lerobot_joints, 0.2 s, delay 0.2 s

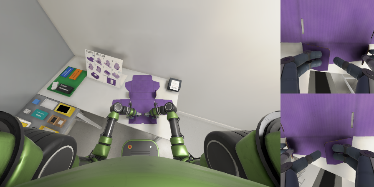R joints -1 -15 102 56 -88 89, 364 -86 40, 0 28 -96, -1 -96 -28, 26, tips 0 -22 129, 12 20 131, -12 21 132. L joints -10 -14 102 55 -81 94, 363 42 40, 0 -27 -96, -1 -96 27, 26, tips 0 23 130, 12 -21 131, -12 -20 132. Torso joints 737. Base. Head 0 60. Camera 98 0 906, 50 0 -87, 0 -100 0
{"right_j1.pos": -1.0, "right_j2.pos": -14.7, "right_j3.pos": 102.5, "right_j4.pos": 56.1, "right_j5.pos": -87.5, "right_j6.pos": 88.9, "right_grip.pos": 20, "right_thumb_x.pos": 0.0, "right_thumb_y.pos": -22.2, "right_thumb_z.pos": 129.1, "right_index_x.pos": 11.5, "right_index_y.pos": 20.2, "right_index_z.pos": 130.7, "right_middle_x.pos": -11.5, "right_middle_y.pos": 20.7, "right_middle_z.pos": 132.2, "left_j1.pos": -10.3, "left_j2.pos": -13.9, "left_j3.pos": 102.1, "left_j4.pos": 55.2, "left_j5.pos": -80.6, "left_j6.pos": 94.0, "left_grip.pos": 21, "left_thumb_x.pos": 0.0, "left_thumb_y.pos": 22.7, "left_thumb_z.pos": 129.7, "left_index_x.pos": 11.5, "left_index_y.pos": -20.5, "left_index_z.pos": 130.7, "left_middle_x.pos": -11.5, "left_middle_y.pos": -20.1, "left_middle_z.pos": 132.1, "t1.pos": 736.6, "forward.pos": 0.0, "left.pos": 0.0, "turn_left.pos": 0.0, "pan.pos": -0.1, "tilt.pos": 59.9}

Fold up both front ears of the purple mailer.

{"right_j1.pos": 1.6, "right_j2.pos": -13.9, "right_j3.pos": 97.5, "right_j4.pos": 58.2, "right_j5.pos": -87.7, "right_j6.pos": 83.8, "right_grip.pos": 22, "right_thumb_x.pos": 0.0, "right_thumb_y.pos": -22.4, "right_thumb_z.pos": 129.2, "right_index_x.pos": 11.5, "right_index_y.pos": 20.4, "right_index_z.pos": 130.4, "right_middle_x.pos": -11.5, "right_middle_y.pos": 23.5, "right_middle_z.pos": 132.4, "left_j1.pos": -7.7, "left_j2.pos": -13.4, "left_j3.pos": 97.2, "left_j4.pos": 58.1, "left_j5.pos": -80.4, "left_j6.pos": 88.6, "left_grip.pos": 22, "left_thumb_x.pos": 0.0, "left_thumb_y.pos": 22.2, "left_thumb_z.pos": 128.9, "left_index_x.pos": 11.5, "left_index_y.pos": -21.3, "left_index_z.pos": 130.7, "left_middle_x.pos": -11.5, "left_middle_y.pos": -23.2, "left_middle_z.pos": 132.2, "t1.pos": 736.6, "forward.pos": 0.1, "left.pos": 0.0, "turn_left.pos": 0.0, "pan.pos": -0.1, "tilt.pos": 59.9}
